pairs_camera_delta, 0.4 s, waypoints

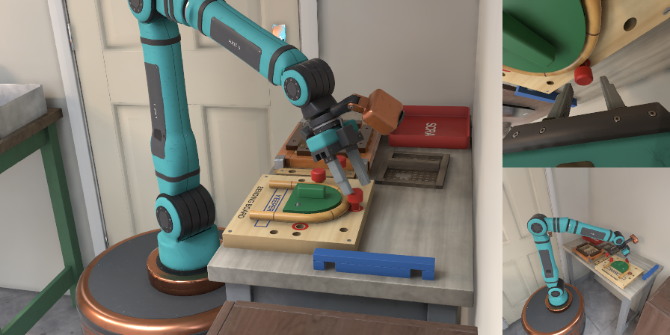R 208 33 1327, 42 91 -1, 70 -32 63, 47. Camera 608, -7 -92 -38

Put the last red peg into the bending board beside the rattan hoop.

position x=-9 y=-81 z=+69 rotation rx=+0.2 ry=+2.2 rz=+0.9
